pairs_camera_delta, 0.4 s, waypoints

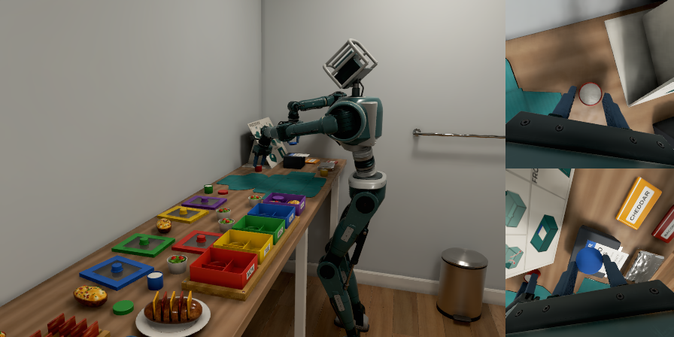R 245 -166 2510, 0 98 22, 97 -5 23, 47. L 35 -25 2404, -22 86 46, 75 -15 64, 49. Base. Camera 553, -1 -97 -23

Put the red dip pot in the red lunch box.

R: position x=+0 y=+0 z=+0 grip=-9 | L: position x=+0 y=+1 z=+0 rotation rx=+0.0 ry=+0.0 rz=+0.1 grip=-4 | base forward=+0 left=+0 turn_left=+0.0
